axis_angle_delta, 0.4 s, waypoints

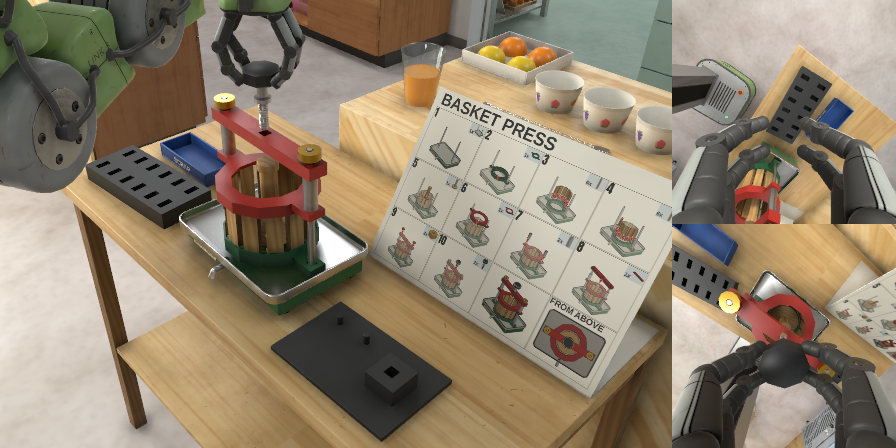R 512 52 332, 1 -1 -100, 61 -80 1, 37, tips 19 -26 146, 18 27 146, -18 27 146, -18 -27 146. L 400 378 284, 0 0 -100, 83 55 -1, 32, tips 18 24 147, 18 -24 146, -18 -24 147, -18 24 147. Base. Camera -22 -709 728, 54 61 -58, 75 -66 1

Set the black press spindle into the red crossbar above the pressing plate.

right position: 0.0 0.0 -2.4; rotation: -0.79 -0.62 0.01 0.2; gripper: 2.1; thumb: -0.1 2.3 -0.9; index: 0.2 -3.3 -1.4; middle: 0.2 -3.2 -1.3; ring: 0.2 3.3 -1.4
left position: 0.0 0.0 0.0; gripper: 3.2; thumb: 0.0 0.0 0.0; index: 0.0 0.0 0.0; middle: 0.0 0.0 0.0; ring: 0.0 0.0 0.0
base: 0.0 0.0 0.0
